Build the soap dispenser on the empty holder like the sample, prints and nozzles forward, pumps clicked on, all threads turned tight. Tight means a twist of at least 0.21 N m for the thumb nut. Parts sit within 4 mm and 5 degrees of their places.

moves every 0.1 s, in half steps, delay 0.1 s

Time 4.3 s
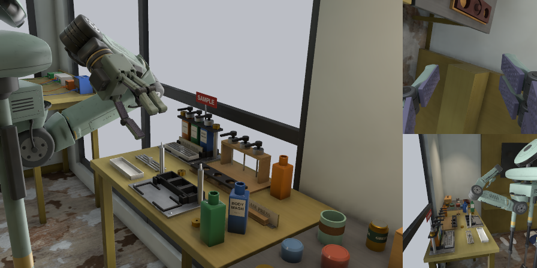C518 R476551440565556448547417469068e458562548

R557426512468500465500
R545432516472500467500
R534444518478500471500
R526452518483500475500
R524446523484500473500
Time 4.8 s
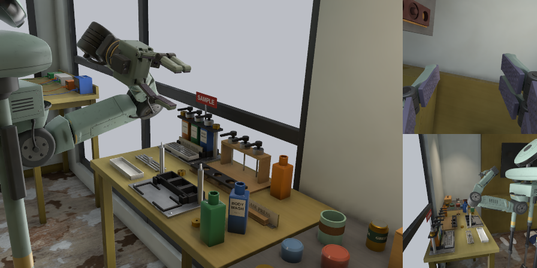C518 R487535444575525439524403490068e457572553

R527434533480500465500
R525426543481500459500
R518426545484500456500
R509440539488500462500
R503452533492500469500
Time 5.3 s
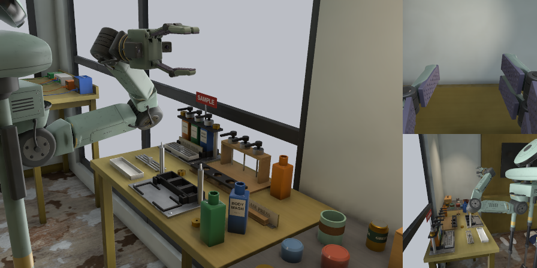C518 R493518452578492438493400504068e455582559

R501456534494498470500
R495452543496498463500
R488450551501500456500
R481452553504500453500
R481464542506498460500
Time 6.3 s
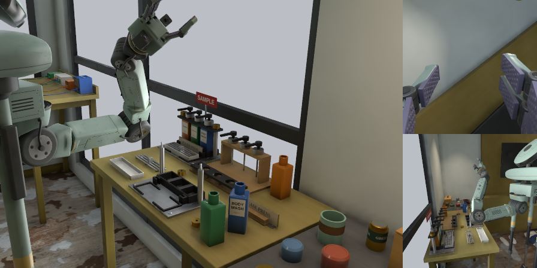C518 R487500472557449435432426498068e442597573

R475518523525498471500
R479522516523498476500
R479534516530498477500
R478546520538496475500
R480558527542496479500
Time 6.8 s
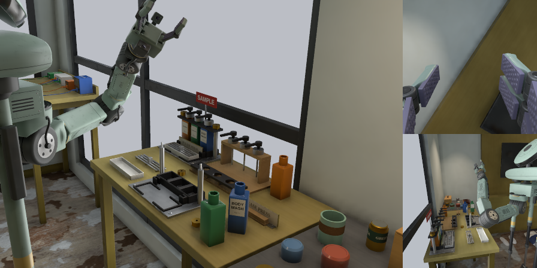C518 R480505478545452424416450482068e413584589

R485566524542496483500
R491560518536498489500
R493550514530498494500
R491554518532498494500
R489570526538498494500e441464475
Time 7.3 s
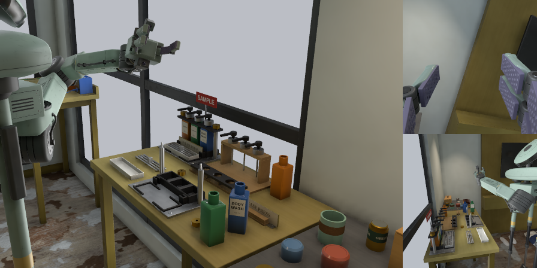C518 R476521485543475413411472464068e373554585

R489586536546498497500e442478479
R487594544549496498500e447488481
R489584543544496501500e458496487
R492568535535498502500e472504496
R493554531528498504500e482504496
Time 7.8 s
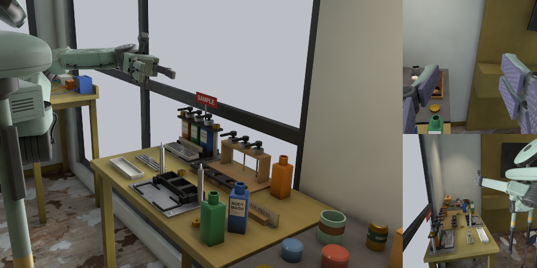C518 R472542495545509411412490454068e361552581

R491552531526498505500e480500495
R487564544531498507500e474504495
R482580557539496510500e472512496
R475588570544496513500e467508491
R473584571543496515500e472504490
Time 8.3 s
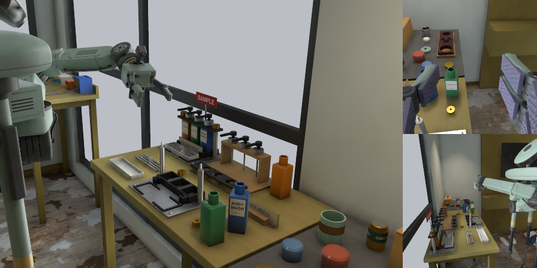C518 R469558505546533417413497451068e356554581

R475570563538496513500e477502492
R478554551529498513500e485508499
R478544543523498512500e487502495
R478542545523498512500e484494490
R469548559529496514500e482500491
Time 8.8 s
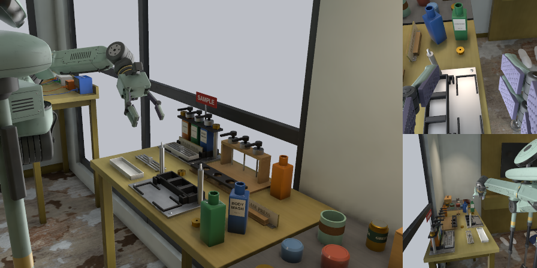C518 R463575520542561433415502448068e350557579

R456560578533496520500e476502489
R444568593538494524500e472510490
R437568601541494527500e470498483
R436562598539494529500e476506489
R440550585533494527500e481500489
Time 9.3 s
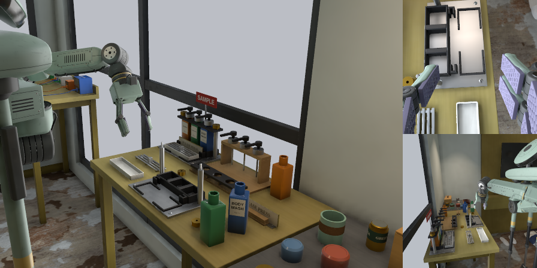C518 R450591541532584456416503445068e343558576

R453538568527494520500
R464528549520496516500
R471526539515498512500
R475530534513498511500e491510501
R477548530511496510500e496532511
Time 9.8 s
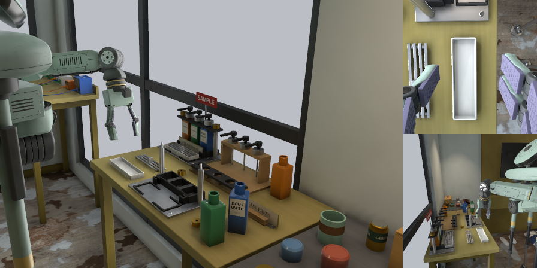C518 R438600557518595476419501442068e339558573

R481566525510498508500e494536511
R488564515
R496548505
R500524500
hold
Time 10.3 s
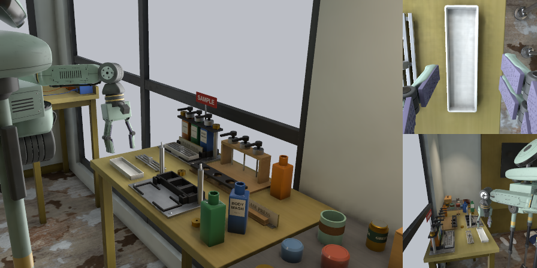C518 R434614563513598483419500441068e337565575

hold
hold
R505516504
R511532506
R514542507
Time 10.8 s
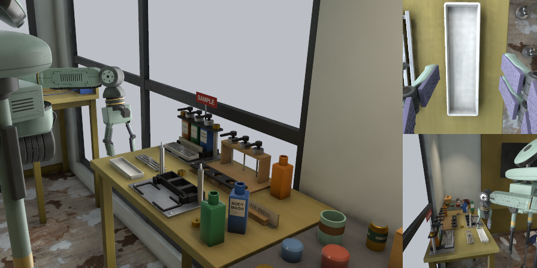C518 R435617563513598483419500441068e337566576

R513542507501500503500
R507538505
R503534503
R500528500
R500524500
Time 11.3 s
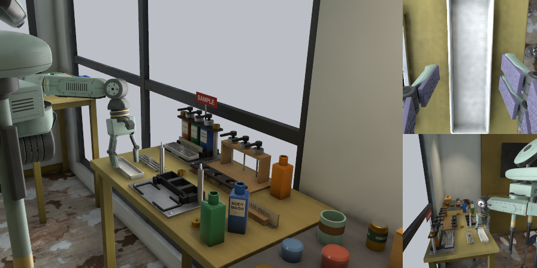C518 R437627564512598483419499441068e340569578

R500516500
hold
hold
R500498500500500500477
hold
hold
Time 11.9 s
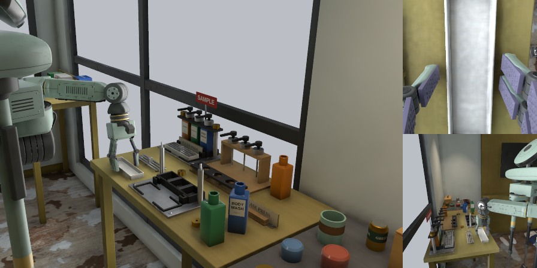C518 R437630564512598483419500441067e340571579

hold
hold
hold
hold
R498500499500500500494
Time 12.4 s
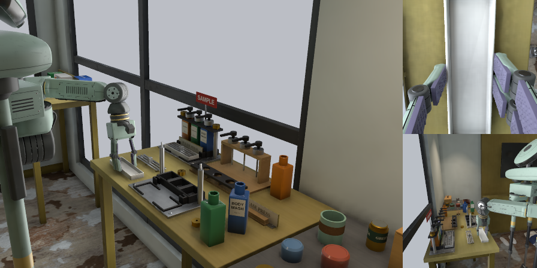C518 R437630564512598483419500441049e340571579

hold
R500500500
hold
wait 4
R501484498
R504466495
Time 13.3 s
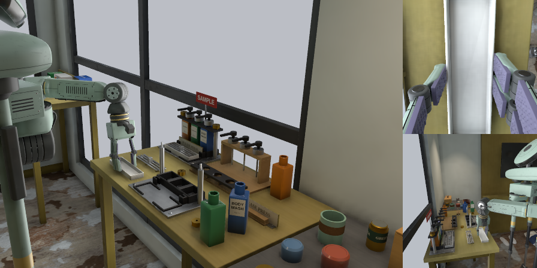C518 R437630564512598483419500441049e339571579

R510448482
R520440467
R534448446
R547464428
R553484415
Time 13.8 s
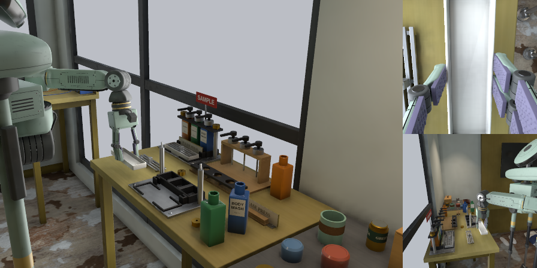C518 R441618558512598483419500441049e345564579

R556496407e587490531
R555504409e594498529
R558506408e606506529
R558508408e615504522
R555512409e617500512
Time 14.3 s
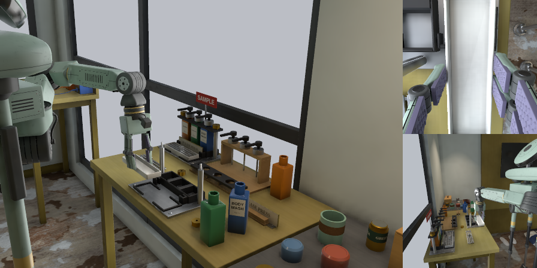C518 R456616535512598484419500441049e368559586

R550516418e610512507
R544520429e599518503
R529524453
R518524473
R508516488499498497500
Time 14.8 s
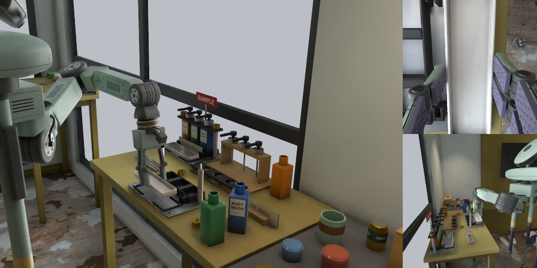C518 R468621515511598483419499441049e395561588

hold
hold
hold
R499508502
R499514502
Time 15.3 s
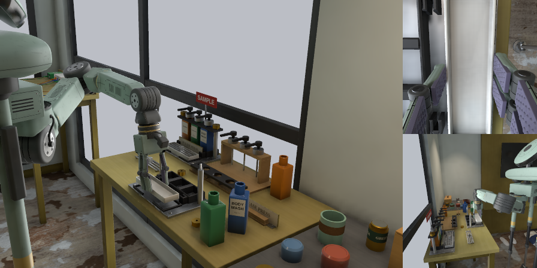C518 R469623514513598483420500440049e397561587

R498518499499502502500
R498518499
R500516500
R499512502
hold
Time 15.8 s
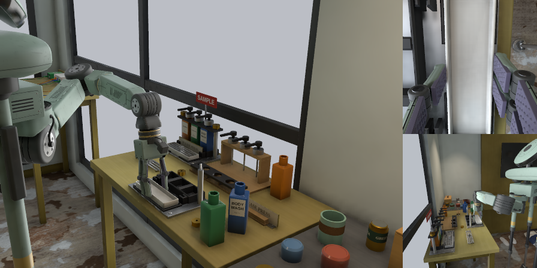C518 R469627514512598483419499441049e398563588

hold
R500500500
hold
R500500500500500500512
hold
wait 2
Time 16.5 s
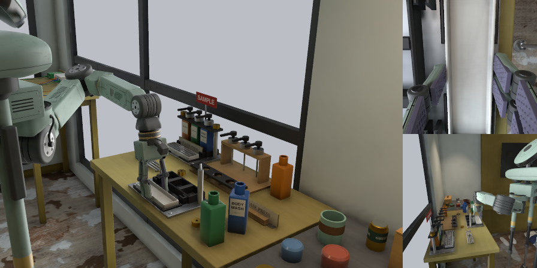C518 R469628514512598483419499441056e398563588

hold
hold
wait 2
R500484500
R500462500
R502438501
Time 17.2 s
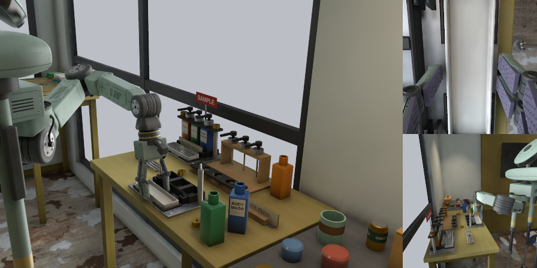C518 R469627514512598483419499441061e397563588

R503420499
R510406495e513486494
R522404493500500500461e534498493
R545410486499500497500e550488486
R565424478497500497500e571494480
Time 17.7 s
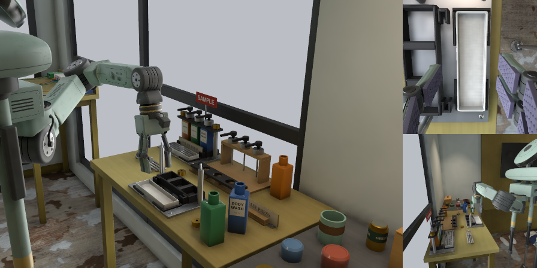C518 R471606513512598483419500441061e399559586

R584444472495500496500e591508477
R595468470495500496500e593510471
R602484468495500496500
R603492467495500496500
R605496467494500494500
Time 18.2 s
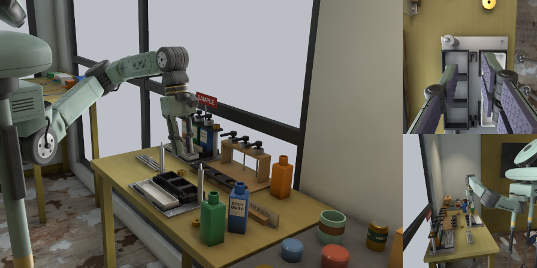C518 R492593507515597479419499441022e420558579

R606500465494498494500
R605500467494498494500
R605500467494500494500
R604512469496500494500
R598528469496498494500
